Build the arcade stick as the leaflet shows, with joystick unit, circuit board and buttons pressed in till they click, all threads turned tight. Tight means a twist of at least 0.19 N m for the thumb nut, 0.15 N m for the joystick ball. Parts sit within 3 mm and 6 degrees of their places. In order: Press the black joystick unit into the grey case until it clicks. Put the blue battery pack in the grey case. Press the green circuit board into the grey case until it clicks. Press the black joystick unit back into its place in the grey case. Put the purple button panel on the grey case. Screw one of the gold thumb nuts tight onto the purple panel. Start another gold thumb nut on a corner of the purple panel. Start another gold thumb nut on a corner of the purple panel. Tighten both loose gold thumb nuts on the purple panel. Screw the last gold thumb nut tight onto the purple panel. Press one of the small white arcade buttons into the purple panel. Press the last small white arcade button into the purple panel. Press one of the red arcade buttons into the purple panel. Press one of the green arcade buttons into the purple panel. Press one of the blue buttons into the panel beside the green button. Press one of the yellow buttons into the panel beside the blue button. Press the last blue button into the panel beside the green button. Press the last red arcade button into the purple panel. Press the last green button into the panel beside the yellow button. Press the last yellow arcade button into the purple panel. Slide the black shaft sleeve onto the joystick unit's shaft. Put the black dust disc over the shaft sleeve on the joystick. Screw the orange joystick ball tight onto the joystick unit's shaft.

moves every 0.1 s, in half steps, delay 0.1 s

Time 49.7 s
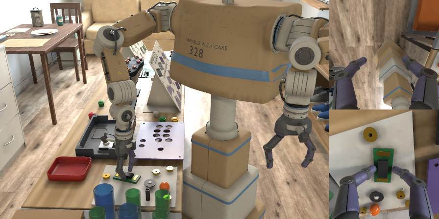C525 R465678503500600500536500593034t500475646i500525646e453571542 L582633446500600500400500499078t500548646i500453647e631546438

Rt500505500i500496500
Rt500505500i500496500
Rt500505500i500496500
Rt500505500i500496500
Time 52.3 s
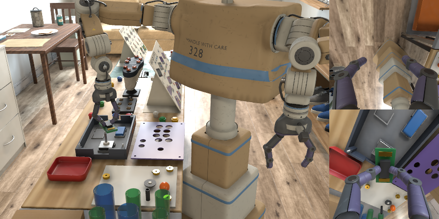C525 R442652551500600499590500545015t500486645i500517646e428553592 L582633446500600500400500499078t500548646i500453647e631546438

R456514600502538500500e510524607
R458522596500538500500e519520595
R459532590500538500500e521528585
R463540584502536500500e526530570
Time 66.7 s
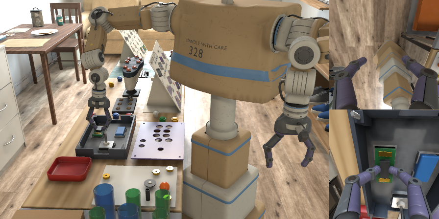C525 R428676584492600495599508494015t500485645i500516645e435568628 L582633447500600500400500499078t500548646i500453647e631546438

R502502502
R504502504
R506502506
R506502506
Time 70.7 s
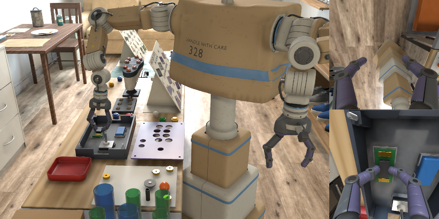C525 R428677584489599495599510494015t500484646i500515645e434569627 L582633446500600500400500499078t500548646i500453647e631546438

R500500500502500494500
hold
hold
hold
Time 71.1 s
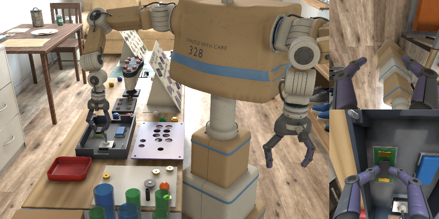C525 R427678584493600497600506494015t500484646i500516645e434569625 L582633446500600500400500499078t500548646i500453647e631546438

R502504500
R502510502
R502516502i500460476
R502524502
hold
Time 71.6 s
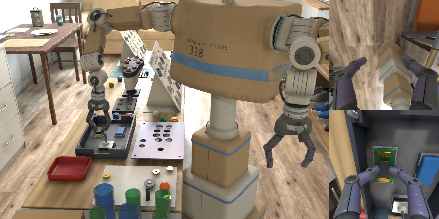C525 R427678584493600497600507494015t500484645i500515644e433569625 L583633446500600500400500499078t500548646i500453647e631546438

hold
R502510502
R502500502
R502496502
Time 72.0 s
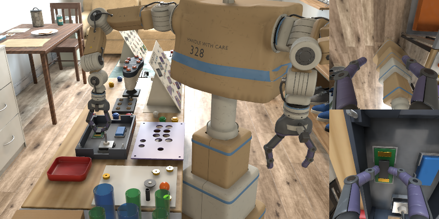C525 R427678584493600498600507494015t500484645i500515644e433569625 L583633446500600500400500499078t500548646i500453647e631546438

R502494502
hold
Ri500460474
hold
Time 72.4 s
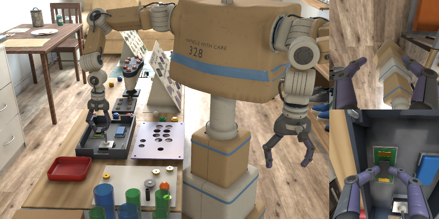C525 R427678584493600497600506494015t500484645i500515645e434569625 L582633446500600500400500499078t500548646i500453647e631546438

hold
R502498502
R502500502
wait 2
R502500502
hold
Rt500524488i500468483
Rt500509497i500488496
R502498502t500499500i500501500
R502488502t500499500
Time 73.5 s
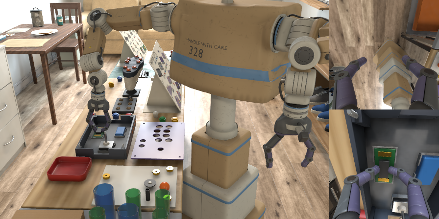C525 R427678584493600497600506494016t500483646i500515645e434569625 L582633446500600500400500499078t500548646i500453647e631546438

R502476502
R502468500
R502468500t500499500
R502480500t500498500i500502501
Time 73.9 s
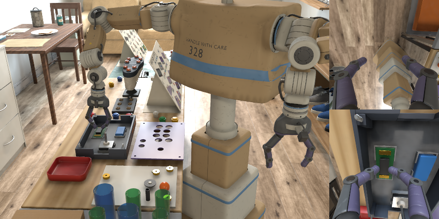C525 R427674584493600497600507494018t500482645i500517644e434568627 L582633447500600500400500499078t500548646i500453647e631546438

R500490500i500503502
hold
Rt500499500i500502501
R504496500500498500500t500493500i500507500
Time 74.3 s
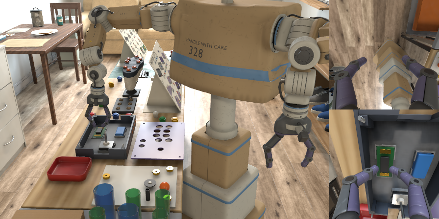C525 R427672584493600497600507494023t500480646i500519646e435567628 L582633446500600500400500499078t500548646i500453647e631546438

R519490491500488500500t500481500i500519500
R533484480500478500500t500471500i500530500
R544480470502470500500t500465500i500536500
R552480465502466498500t500464500i500539500
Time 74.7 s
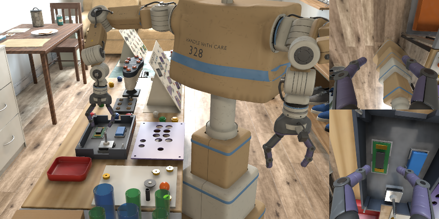C525 R432670582493600497600507505068t500456646i500541647e434567627 L582633447500600500400500499078t500548646i500453647e631546438

R556480461500462498500t500476500
R556480461500462498500t500489500
R556482463502462498500t500495499
R556486463502462498500
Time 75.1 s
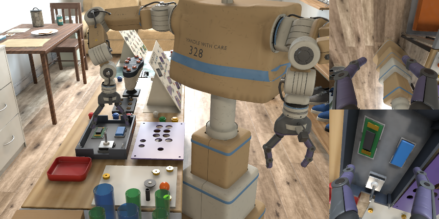C525 R443666574495600496595506531126t500427646i500574647e432567620 L582633446500600500400500499078t500548646i500453647e631546438

R558486461502462498500t500499500
R558488461502462498500
R558490461502462498500
R556492463502462498500e495500414
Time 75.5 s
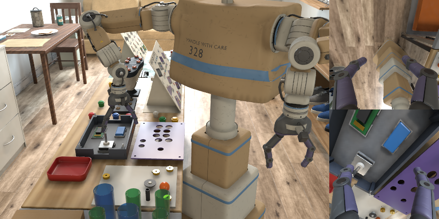C525 R456664565497600498581504558126t500425646i500574647e428569603 L582633446500600500400500499078t500548646i500453647e631546438

R561492455500460496500
R558494459502460498500t500501500
R560496461502462498500
R558496463500462498500
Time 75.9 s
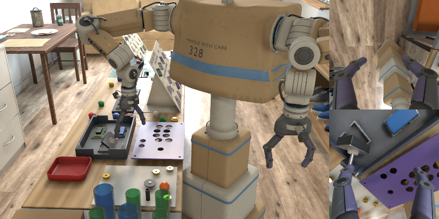C525 R466663557499600498564503577126t500425646i500574647e428569588 L582633446500600500400500499078t500548646i500453647e631546438

R558498463500462500500
R558500461502462500500
R558504461502462500500e537494406
R556506463502462498500e543488414
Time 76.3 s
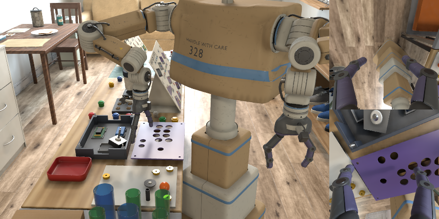C525 R480664548500600499538501592126t500426646i500574647e436571565 L582633446500600500400500499078t500548646i500453647e631546438

R554506463502462500500
R552506467500466500500
R544506472500472500500
R535506480500476500500
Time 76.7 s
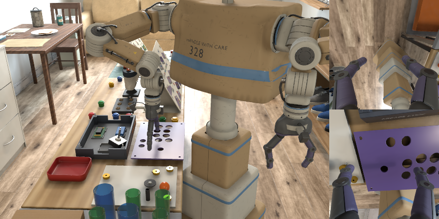C525 R490665541500600500516500599126t500426646i500574647e443571553 L583633446500600500400500499078t500548646i500453647e631546438

R519502491
R506500498
hold
hold
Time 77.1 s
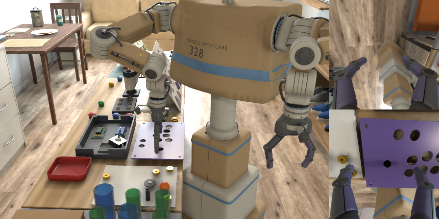C525 R493666538499600500508500600126t500426646i500574647e448573548 L582633446500600500400500499078t500548646i500453647e631546438

hold
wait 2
R498498504
hold
R500498504
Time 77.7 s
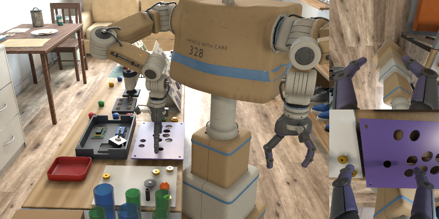C525 R493666538500600500508500600126t500426646i500574647e447573548 L582633446500600500400500499078t500548646i500453647e631546438

hold
R500498504500498500500
R500508504
R500526506
R500540508
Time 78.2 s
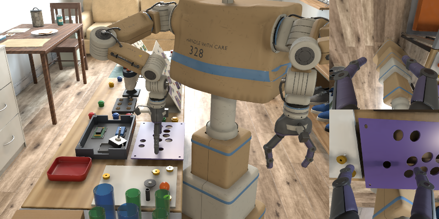C525 R493668539500600500507500600126t500426646i500574647e447573548 L582633446500600500400500499078t500548646i500453647e631546438

R500544508
R500538508
R500524506
R500512504
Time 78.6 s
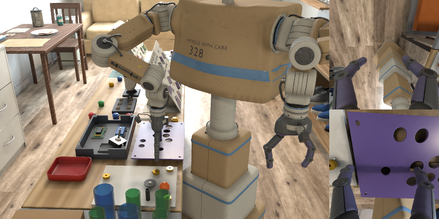C525 R493676540500600500507500600126t500426646i500574647e448580550 L582633446500600500400500499078t500548646i500453647e631546438

hold
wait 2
Rt500505500i500495500
hold
Rt500505500
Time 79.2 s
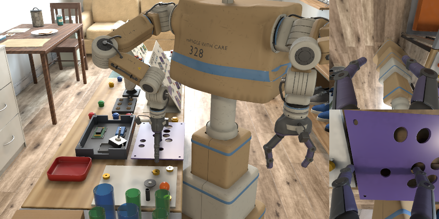C525 R493677540500600500508500600125t500429646i500570647e448582551 L582633446500600500400500499078t500548646i500453647e631546438

Rt500498500i500496499
Ri500496500
Ri500496500
Rt500508502i500490503
Rt500524504i500468503
Rt500538503i500448498
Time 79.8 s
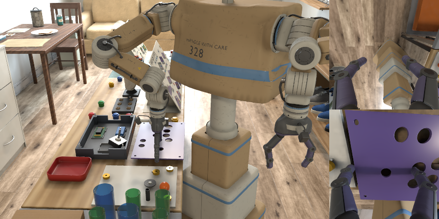C525 R493677540500600500507500600121t500428646i500565647e448582551 L582633446500600500400500499078t500548646i500453647e631546438

Rt500540502i500441495
R500496504t500540501i500440494
R500494504
R500490504
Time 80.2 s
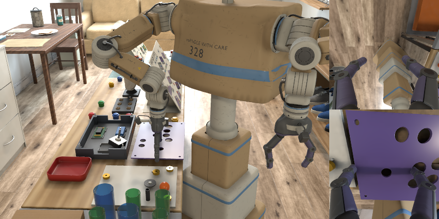C525 R493677540500600500508500600116t500432647i500565647e448582551 L582633446500600500400500499078t500548646i500453647e631546438

R500482502
R500476502
R500474502
R500478504
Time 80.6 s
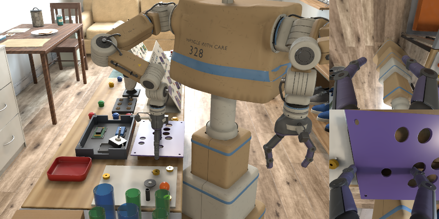C525 R493674540500600499508501600116t500432647i500565647e447580550 L582633446500600500400500499078t500548646i500453647e631546438

hold
hold
hold
R496478504502500498500
